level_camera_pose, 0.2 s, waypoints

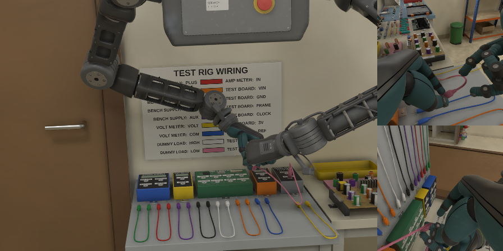R 172 448 1413, -3 51 86, -100 1 -4, 13, tips 15 27 124, 15 67 126, 7 43 74, -10 40 66. L 169 472 1467, 2 86 -50, -100 0 -5, 0, tips 15 -37 125, 16 -58 126, 7 -44 63, -10 -42 56. Base. Camera 610, -1 23 97, 100 4 0
R543612603497551586400501496013t500500500i500500500m500500500r500500500 L542618617502586450400500495000t500500500i500500500m500500500r500500500 B500500500

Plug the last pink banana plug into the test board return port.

R543616609498552585400501497006t500504501i500494500m500499499r500500499 Lt501487496i502513496
